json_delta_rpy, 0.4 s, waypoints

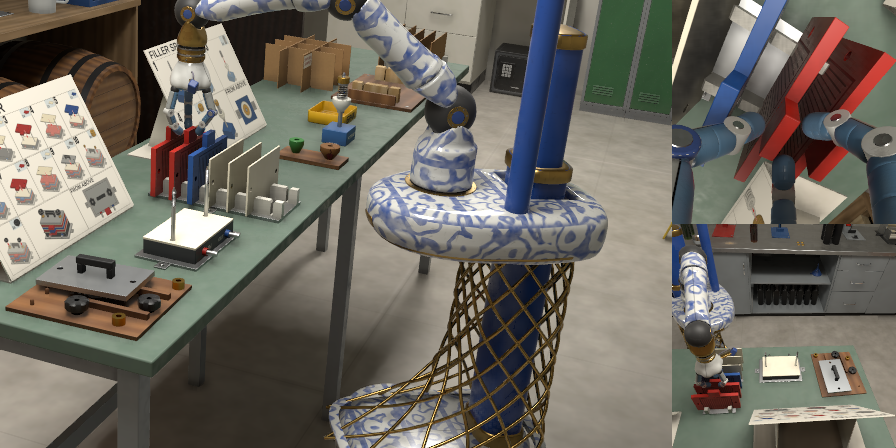R 610 -119 1002, 0 -1 -100, 86 -51 0, 31, tips 0 -24 146, 20 12 146, -21 11 146. Base. Camera 775 1931 1635, -23 -90 -38, -97 21 8

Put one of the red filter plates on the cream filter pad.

{"arm": {"position": {"x": 0.0, "y": -0.5, "z": -5.4}, "thumb": {"thumb_x": 0.0, "thumb_y": -0.2, "thumb_z": -0.3}, "index": {"index_x": -0.3, "index_y": 0.1, "index_z": 0.1}, "middle": {"middle_x": 0.7, "middle_y": 0.0, "middle_z": -0.1}}}
